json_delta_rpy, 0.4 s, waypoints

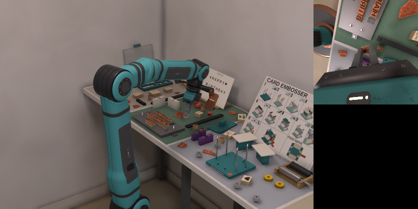R 515 0 908, -5 19 -98, 97 24 0, 19. Camera -1311 -1061 1904, 75 51 -41, 56 -83 0

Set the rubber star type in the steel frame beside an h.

{"arm": {"position": {"x": 13.9, "y": 86.4, "z": -39.6}, "rotation": {"roll": 0.6, "pitch": 0.0, "yaw": -34.6}, "grip": 0.00}}
